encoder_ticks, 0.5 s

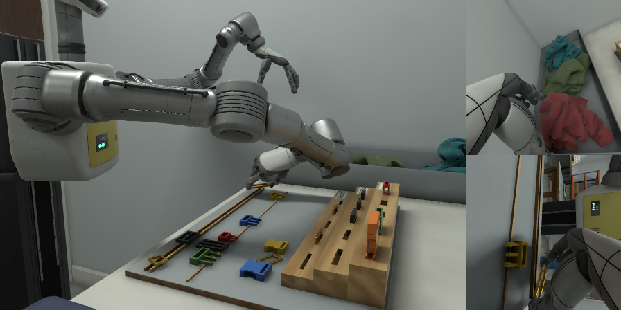R joints 85 24 -100 57 -25 95 0, 535 68 34, -30 64 -70, -92 -38 5, 35, tips 13 15 134, 16 85 136, 7 47 73, -11 43 65. L joints 61 73 -22 124 75 -100 56, 591 326 293, 0 0 -100, -100 0 0, 104, tips 9 10 133, 25 -112 135, 6 -113 135, -11 -113 131. Torso joints 591. Base. Camera 490 -987 329, -3 98 -19, 100 3 0
3020,2321,914,2699,1760,3128,2051,35,13,15,134,16,85,136,7,47,73,-11,43,65,2741,2878,1793,3456,2903,905,2684,104,9,10,133,25,-112,135,6,-113,135,-11,-113,131,591,0,0,2048

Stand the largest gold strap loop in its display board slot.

3161,2436,857,2840,1640,3139,2085,21,14,27,133,17,73,134,7,48,68,-11,45,61,2740,2878,1793,3456,2902,906,2684,104,9,10,133,25,-112,135,6,-113,135,-11,-113,131,592,0,0,2048
